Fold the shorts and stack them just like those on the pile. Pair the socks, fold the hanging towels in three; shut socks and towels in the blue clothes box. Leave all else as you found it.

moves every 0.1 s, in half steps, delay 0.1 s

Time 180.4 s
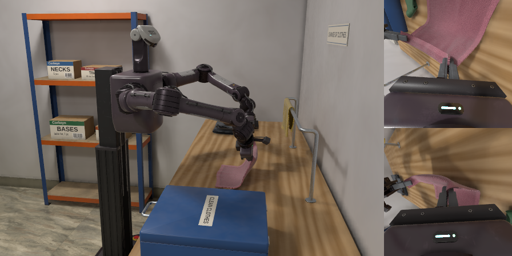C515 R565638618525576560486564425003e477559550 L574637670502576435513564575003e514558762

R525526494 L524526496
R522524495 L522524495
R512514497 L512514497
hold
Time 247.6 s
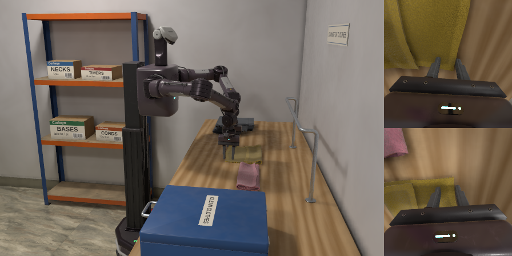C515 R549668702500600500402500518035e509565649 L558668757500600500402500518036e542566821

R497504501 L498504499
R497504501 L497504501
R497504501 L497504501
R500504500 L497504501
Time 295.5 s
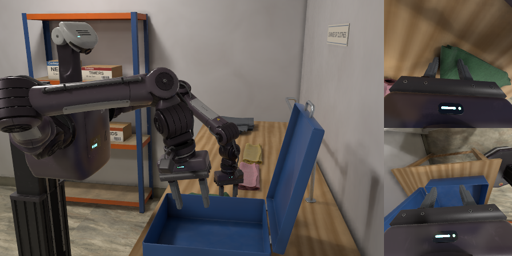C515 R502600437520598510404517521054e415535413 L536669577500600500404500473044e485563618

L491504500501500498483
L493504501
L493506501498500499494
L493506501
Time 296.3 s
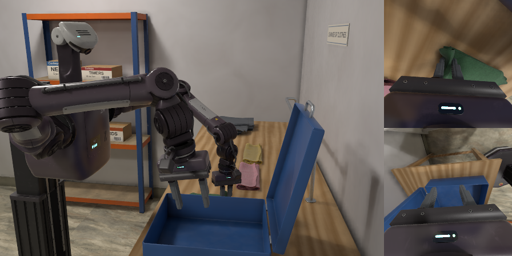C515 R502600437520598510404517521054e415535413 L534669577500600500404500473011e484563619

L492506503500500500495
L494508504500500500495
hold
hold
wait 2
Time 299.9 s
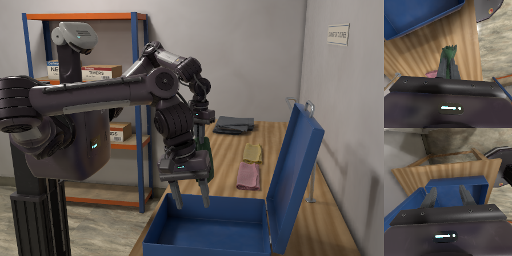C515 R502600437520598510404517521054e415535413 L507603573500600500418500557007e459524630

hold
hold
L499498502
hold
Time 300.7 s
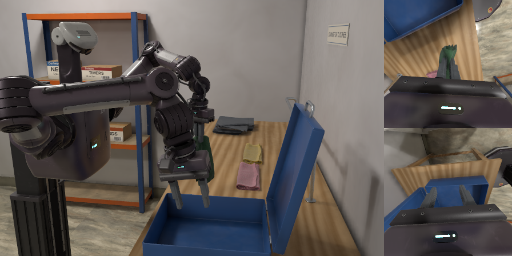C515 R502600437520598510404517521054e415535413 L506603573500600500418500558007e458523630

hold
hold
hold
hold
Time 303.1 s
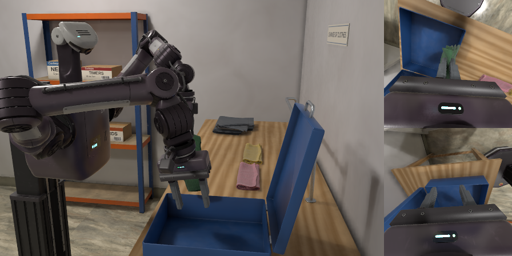C515 R502600437520598510404517521054e415535413 L493590534500599490496510599007e460513612

L482502449497524501500
L484502450496524500500
R498498504 L484500450496526500500
L483500452496526500500
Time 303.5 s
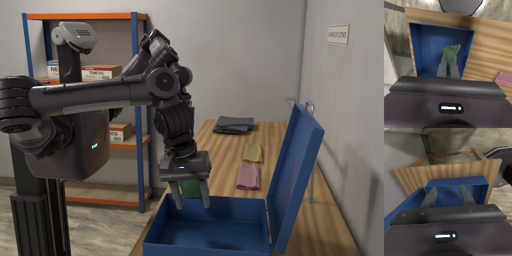C515 R502600436519598510404517521054e415535413 L490590522498599488514512598007e463512604

L482500449496524500500e503494457
L483502452496522498500e501496456
L485508457496518498500
L490516462496512500500
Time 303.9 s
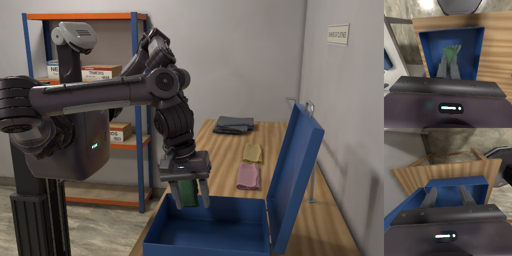C515 R502600437519598510404517521054e415535413 L486591510496599487531514594007e464511595

L492520465496508503500
L492522465496508503500
L491520464495508502500
L490520466496508500500
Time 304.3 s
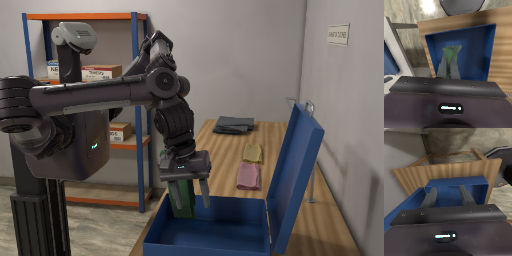C515 R502600437519598510404517521054e415535413 L485596502493599485537517591006e467514588

L490520466496506500500
L491520464496506500500
L492520465495508502500
L492520467495508502500
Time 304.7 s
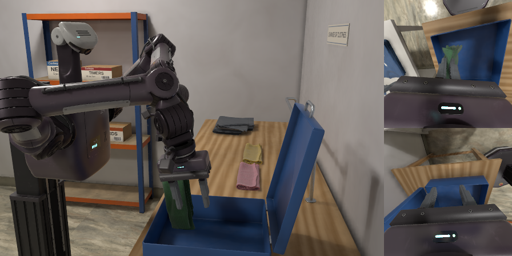C515 R502600437520598510404517521054e415535413 L483600494492598483542519589006e470516582

L493522477
L494522484
L495524487497500501500
L495524487
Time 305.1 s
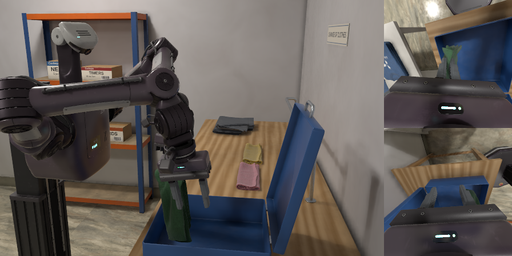C515 R502600437520598510404517521054e415535413 L482606488490598481544521587006e472520577

L494524488
L494522488497502501500
L495522487
L495524487497500501500e504510482
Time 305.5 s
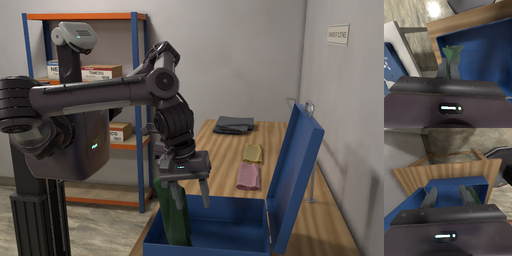C515 R502600437520598510404517521054e415535413 L481611485489597480544523587006e474523574

L495524487e504510482
L494522488498500499500
L495520496
L497518501
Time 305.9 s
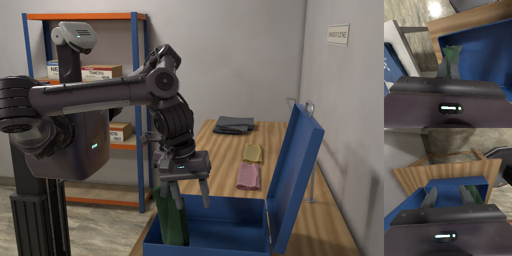C515 R502600437520598510404517521054e415534413 L481617481489597479543524587006e475525570

L498516504
L497516505
L498516504
L499516506
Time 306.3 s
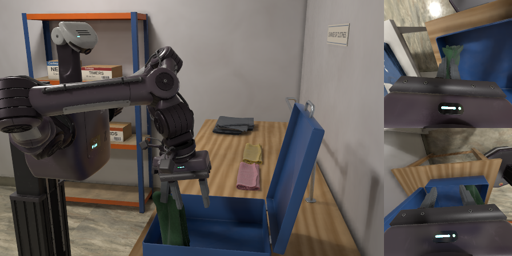C515 R502600437520598510404517521054e415534413 L481621482489597479543524587006e476527569

L501514516
L503510526497500501500
L504508529
L503508530
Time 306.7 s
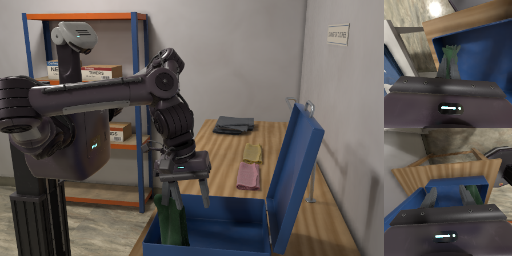C515 R502600437520598510404517521054e415534413 L482624485489597478543525587006e478529572

L502508528
L502508528
L504508529497502501500
L504510529
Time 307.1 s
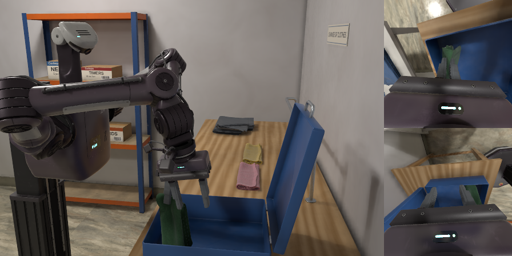C515 R502600437520598510404517521054e415535413 L482626491489597477543525587006e479529577

L503514530
L504516529
L500510518500500500500
L498502508
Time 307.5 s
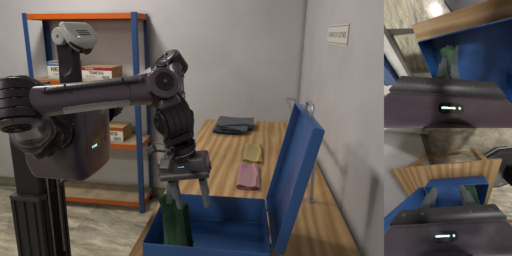C515 R502600437520598510404517521054e415535413 L484629497488597477543526586006e481530582

hold
hold
hold
hold
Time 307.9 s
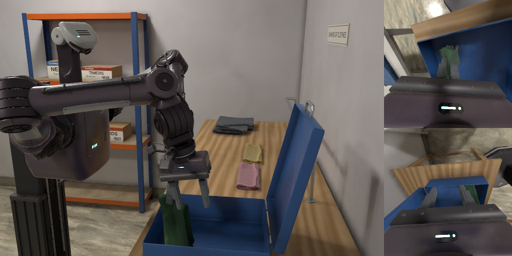C515 R502600437520598510404517521054e415535413 L484629497488597477543526586006e481531583

hold
L500498504
hold
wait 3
L499508515
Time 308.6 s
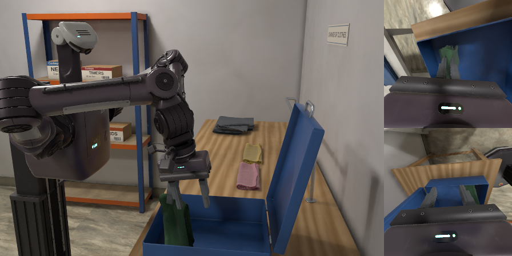C515 R502600437520598510404517521054e415535413 L484629497488597477543526586006e481530583

L502516528e502502514
L504520533
L503518530
L503520530
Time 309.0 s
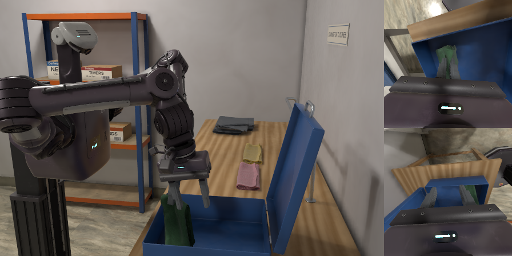C515 R502600437519598510404517521054e415535413 L485632501488597477543526586006e481531586

L504518529
L500510518
L499502506
hold
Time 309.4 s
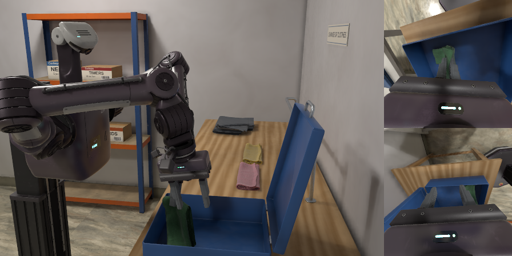C515 R502600437519598510404517521054e415535413 L485636507488597477543526586006e482532590

hold
hold
hold
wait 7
L500510513
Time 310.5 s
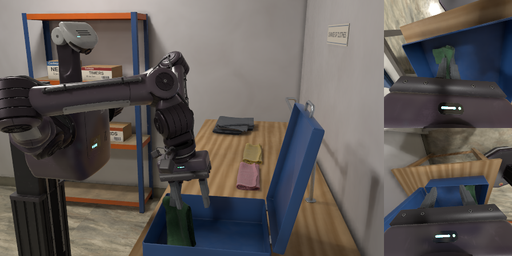C515 R502600437520598510404517521054e415535413 L486636507488597477543526586006e482532590

L501522525
L501528530
L501528530
L503526530
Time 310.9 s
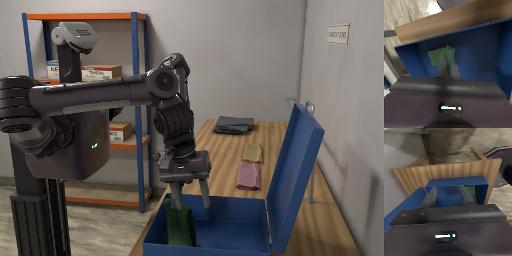C515 R502600437520598510404517521054e415535413 L486641511488597477543526586006e483534592

L501526530
L501528530
L502528528
L502524523501500498500
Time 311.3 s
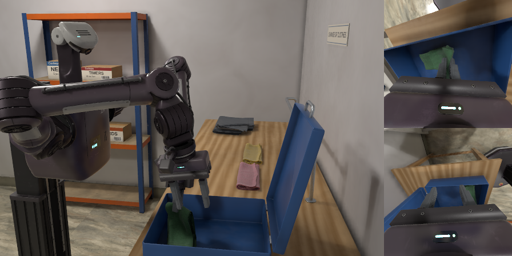C515 R502600437520598510404517521054e415535413 L487647517488597477543526586006e484537596

L500524522e509526513
L500524522e510528516
L500524522e506522510
L500522522501500498500e507526512
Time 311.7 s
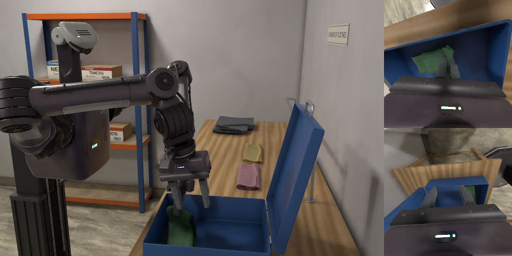C515 R502600437520598510404517521054e415535413 L488653522489597477543525587006e486542599

L499520520503500499500e508532515
L500512513e505522507
hold
hold
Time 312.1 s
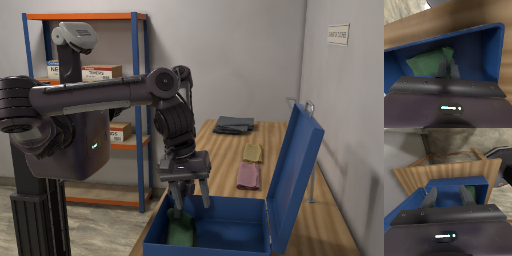C515 R502600437519598510404517521054e415535413 L488657525489597479543524587006e487547602

hold
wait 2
L499504506506500496506
L499508511512500493516
L498506513512500493500
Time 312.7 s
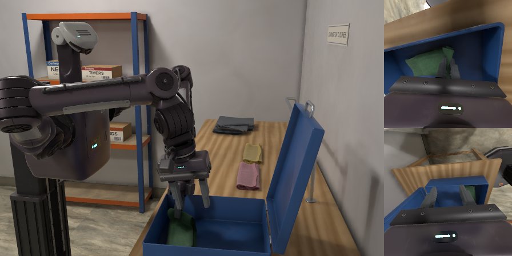C515 R502600437520598510404517521054e415535413 L488657525490598481543522587006e487546601

L498504513510500494526
L498502513510500494500
L498502513510502494506
L498500513512500494500
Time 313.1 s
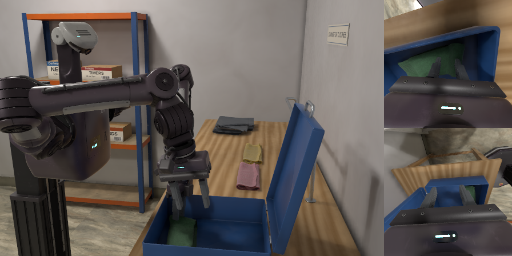C515 R502600437520598510404517521054e415535413 L488659528495599489544512589032e487545596

L497498514512500494503
L499496515509500495500
L498496517509500495500
L498488519
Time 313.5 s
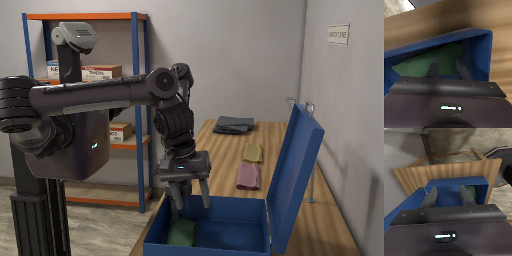C515 R502600437520598510404517521054e415535413 L488658530499600497545503589039e487543592

L498480517
L498478517
L498476517
L498474513
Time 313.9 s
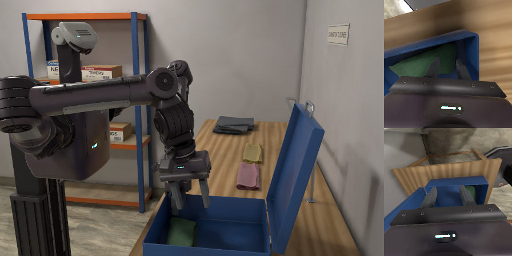C515 R502600437520598510404517521054e415535413 L488655534500600500545500590039e486541594

L500472504
L501472503
L500472504
L498472504
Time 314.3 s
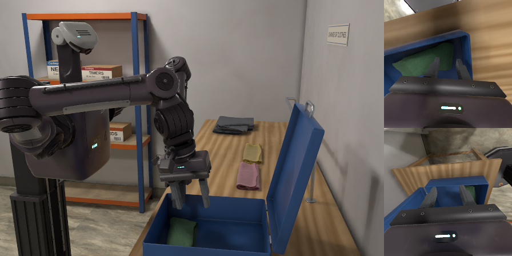C515 R502600437520598510404517521054e415535413 L488649535500600499545500589039e484537597

L499472502
L501472503e490482502
L500472504
L501472503500498500500
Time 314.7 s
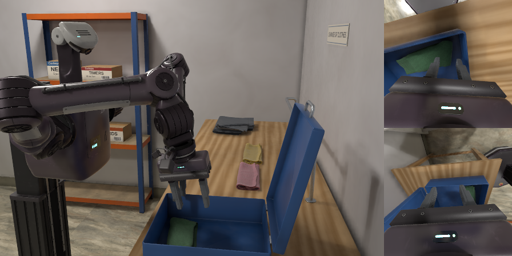C515 R502600437519598510404517521054e415535413 L489643535500600499545500589039e482534599

L503470504500496500500
L505470503500496500500
L505470503500496500503
L505468504500496500500
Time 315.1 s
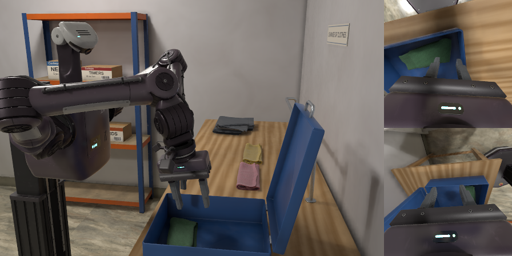C515 R502600437520598510404517521054e415535413 L490637535500600499543500590039e480531601

L505468504500494500500
L505470503
L505470503500496500500
L505468503500496500500
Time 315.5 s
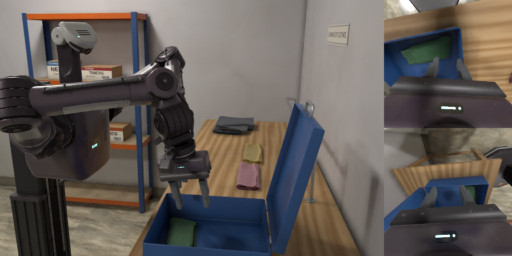C515 R502600437519598510404517521054e415535413 L491630536500600500539500592042e477528603

L505470504500494500500
L506470505
L505472504500496500500e489486499
L501482503
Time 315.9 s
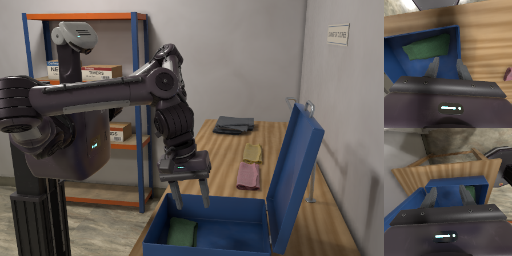C515 R502600437520598510404517521054e415535413 L493624536500600500536500593042e475526605

L499492502
hold
hold
hold
B500504500
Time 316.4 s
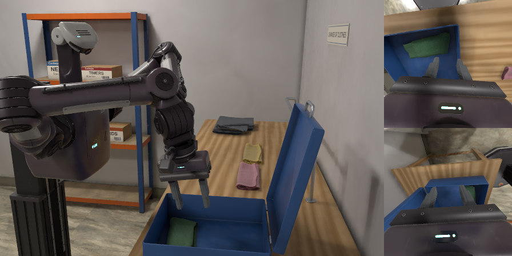C515 R502600437520598510404517521054e415535413 L493621536500600500535500594042e474524605

B501511500
B502519500
B502527500
B503534500
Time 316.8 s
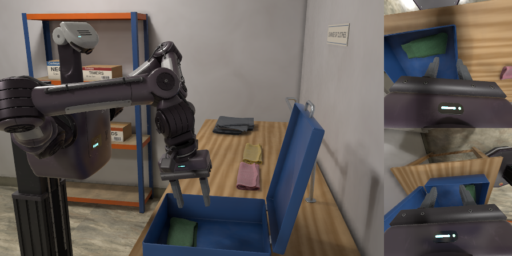C515 R502600440520597510404517521054e417534417 L494621540500600500535500594042e475524609

B503540499
B504546499
B504552500
B505557500
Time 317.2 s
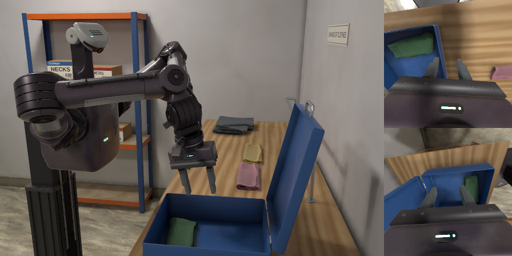C515 R507600457519598510404517521054e421534434 L499621557500600500535500594042e480524626

B505561499
B505564499
B505567500
B505569500
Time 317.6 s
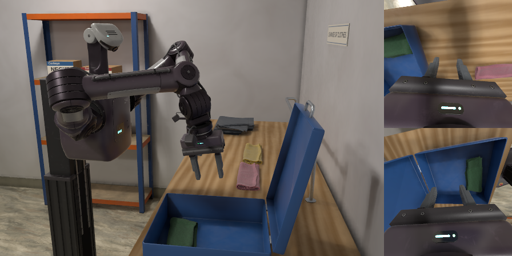C515 R514600483520598510404517521054e427534460 L506621583500600500535500594042e487524651

B506570499
B506570499
B505569500
B505568500
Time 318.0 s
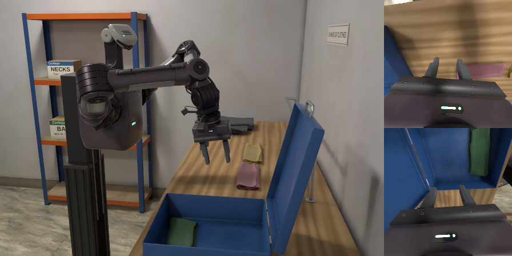C515 R522600513520598510404517521054e435535490 L514621612500600500536500593042e495524681

B505565499
B505561499
B505557500
B505553500
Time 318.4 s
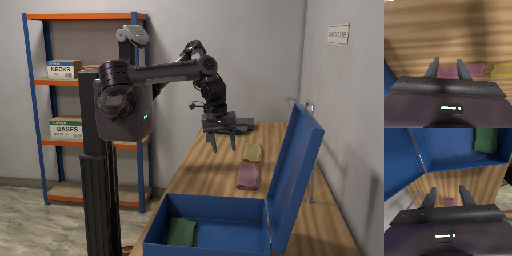C515 R529600541520598510404517521054e442535518 L521621641500600500536500593042e503524709

B504548499
B503542499
B503535500
B502527500
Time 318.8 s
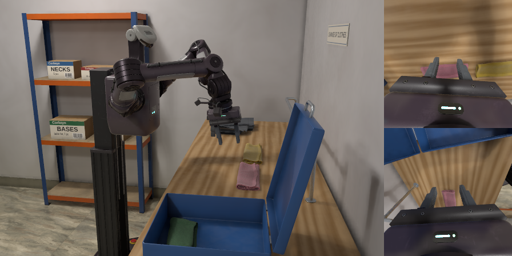C515 R535600562519598510404517521054e448535538 L527621661500600500536500593042e509524729

B501520500
B501513500
hold
hold
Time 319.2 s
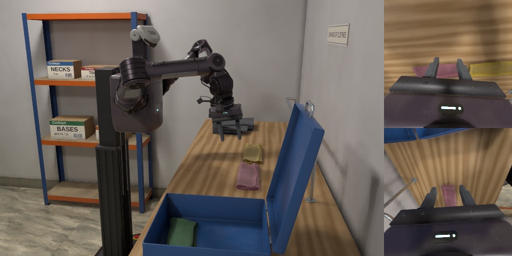C515 R537600571520598510404517521054e451535548 L530621671500600499536500593042e511524739

hold
hold
hold
hold
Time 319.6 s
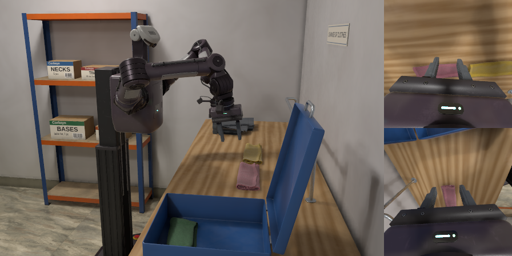C515 R537600570520598510404517521054e451535548 L529621670500600500536500593042e511524739

hold
hold
hold
R503506508500506500500 L505502503500484500500
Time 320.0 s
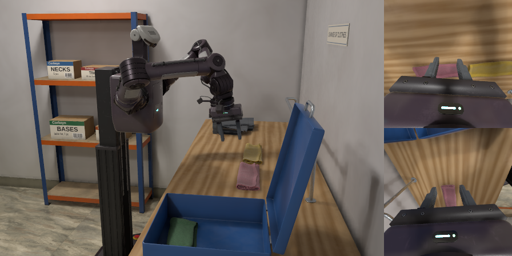C515 R537600571520598510404517521054e451535548 L530621670500600500536500593042e511524739

R507512517501514503500 L513504506500470500500
R510514520500516504500 L516506508500464500500
R510514520501516503500 L516504508500464500500
R508514520503516504500 L515504505498464499500
